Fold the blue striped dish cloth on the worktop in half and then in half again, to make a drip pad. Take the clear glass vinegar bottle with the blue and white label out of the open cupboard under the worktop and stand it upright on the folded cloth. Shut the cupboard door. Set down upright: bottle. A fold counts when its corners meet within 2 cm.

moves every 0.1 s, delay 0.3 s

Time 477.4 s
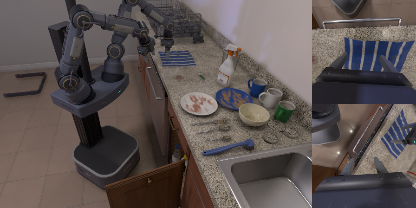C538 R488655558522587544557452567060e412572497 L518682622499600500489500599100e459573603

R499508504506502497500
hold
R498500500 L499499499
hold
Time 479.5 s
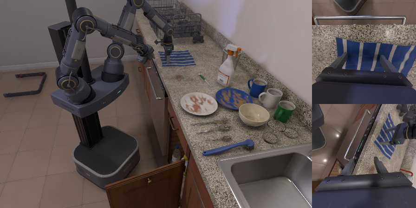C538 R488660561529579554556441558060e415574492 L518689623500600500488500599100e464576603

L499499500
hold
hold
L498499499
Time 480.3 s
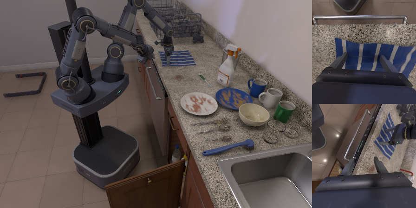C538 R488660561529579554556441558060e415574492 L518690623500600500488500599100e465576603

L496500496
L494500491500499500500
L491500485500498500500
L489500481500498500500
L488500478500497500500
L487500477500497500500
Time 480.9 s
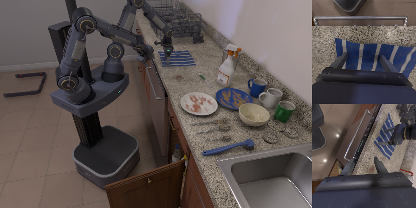C538 R488660561529579554556441558060e415574492 L516690620500600500488500599100e463575603

L487500477500497500500
L487500477500497500500
L488500478500497500500
L489500481
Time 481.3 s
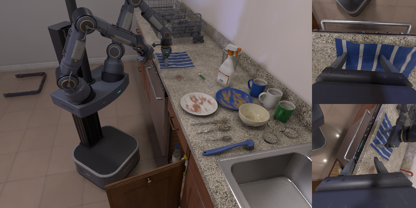C538 R488660561529579554556441558060e415574492 L512690612500600500484500599100e459573601

L492500486500499500500
L494499491500499500500
L497492495
L498486498
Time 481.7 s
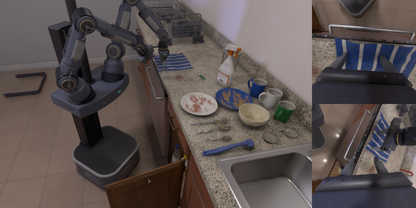C538 R488660561529579554556441558060e415574492 L508690603500600500480500598100e456571601

L499488500
L499495500
hold
hold
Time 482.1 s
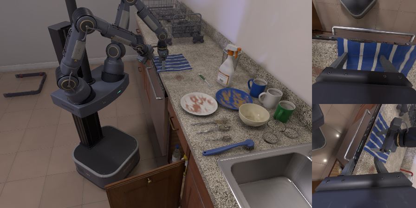C538 R488660561529579554556441558060e415574492 L507686602500600500480500598100e452570601

R500504507503501498500 L497499503497497499460
R502509515507501497500 L494498507494495497500
R504516523510502495500 L492497513491492494500
R505521526513503493500 L490497515489490492500
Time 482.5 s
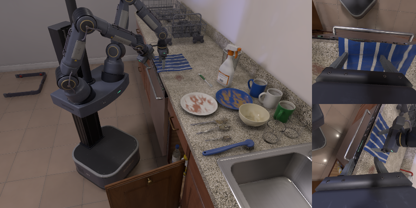C538 R488660562529579554556440557060e416574492 L507686602500600500479500598100e452570602

R503525525515503492500 L489497517487489492500
R503525520516503492500 L490496517487489492500
R502525516517504492500 L489496518487489492500
R501525511517504492500 L489496518487489491500
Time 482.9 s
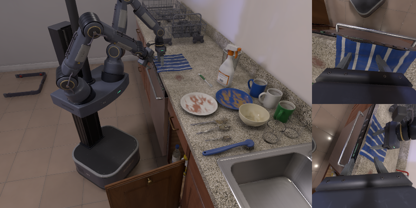C538 R490668571537567564552428545060e430584485 L504685607510599486468516593061e446569603

R500524506517504492500 L489496519487489491500
R499523502516503492500 L490495519487489491500
R498518500512503493500 L491495518487489492500
R498513500508502495500 L490495518487489492500
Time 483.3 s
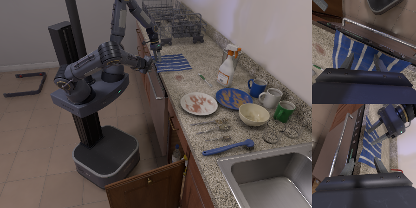C538 R492679577547546575546414525060e450619465 L500684615525592471457538582060e445569603

R498506500505501498500 L490495519487489491500
L490495520487489491500
L490495520487489491500
R499500500 L490494520487489492500
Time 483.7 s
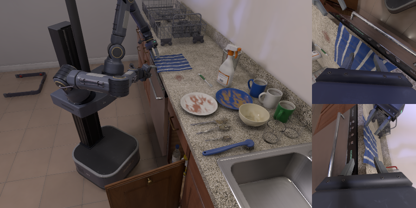C538 R491687578553530580539408508060e452644457 L495682624544580459450560563060e452572606

L490494520487489491500
L489494520487489491500
L488496519487489491500
L488498516486489492500
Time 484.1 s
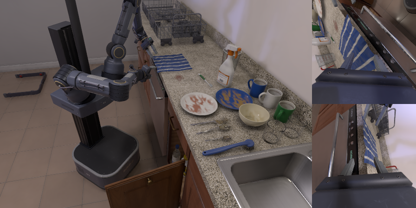C538 R491687578553529580539408508060e452644457 L492680632560565453450576542060e462579613

L486503512486489492500
L484507507487489492500
L482511502487489491500e498530534
L481514498488489492500e490529534
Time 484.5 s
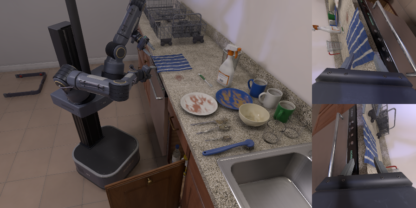C538 R491687578553529580539408508060e452644457 L488679639573550453455586521060e467590626

L483514497490491493500e485523530
L488511496493494495500e485516522
L493506497e490508512
L497502498
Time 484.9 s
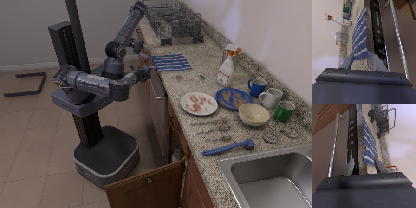C538 R491687578553530580539408508060e452644457 L480684640585533458463593498060e464601639

hold
L499499499
R500499501 L500499499
R504501503 L505501499e497498499
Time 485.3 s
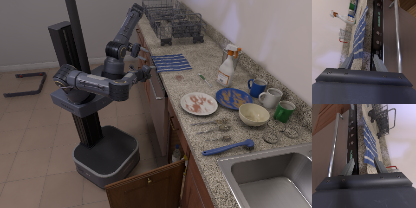C538 R491687578553529580539408508060e452644457 L478687639587528460467594493060e461603642

R509502506 L511502499e495496499
R513503507 L515503499e499497498
R515503508 L517503499
R514504507 L516504499
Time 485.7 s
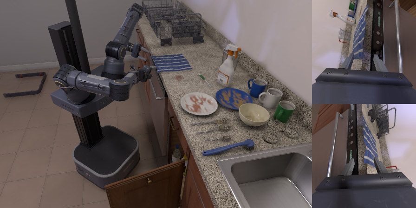C538 R494687579553530580539408508060e453645459 L481687639587528460467594493060e460602642

R512503506 L513503499
R506501503 L507501499
L502500499
R499499500
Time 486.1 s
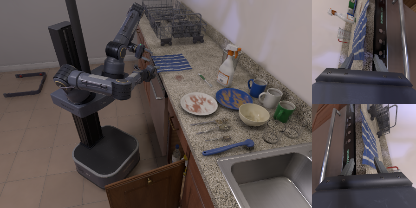C538 R500689582553530580539408508060e455647462 L488689638587528460467594493060e462602641

R499499500500500499460 L499499500500500500460
R499499500500500499460 L499499500500500500460
R498500499500500500460 L498499500500500500460
L498499499500500500460
L499499500500500500460
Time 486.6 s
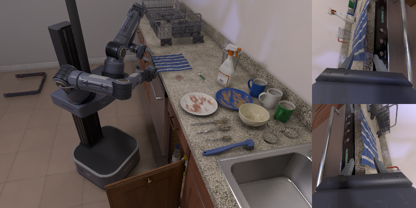C538 R501689583553529580539408508060e455647463 L489689638587528460467594493060e462602641

R499499500500500500460 L499499500500500500472
R499499500500500500464
hold
hold
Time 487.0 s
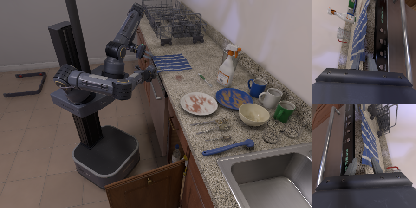C538 R500689582553529580539408508028e455647463 L489689638587528460466594493020e462602640

hold
hold
hold
hold
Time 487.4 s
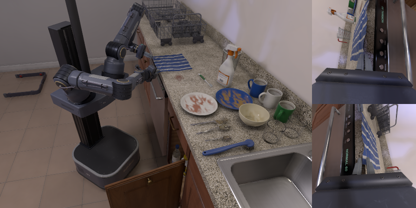C538 R501689582553529580539408508001e455647463 L489689638587528460466594493002e462602640

hold
R498488500 L498489499
R497477499 L497478497
R495467493 L496467491500500500500
R496462485500500501500 L496461484499500501500
R496456479 L496456479499500502500
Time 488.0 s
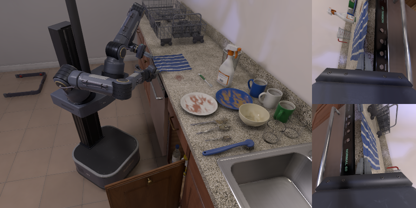C538 R500686583553529580539408508001e455642463 L489686638587528460466594493002e461598638

R496454477499500502500 L496454477
R496453475 L496452475499501502500
R496452475500500502500 L495453475499501502500
R496453475500500502500 L495453475500500502500
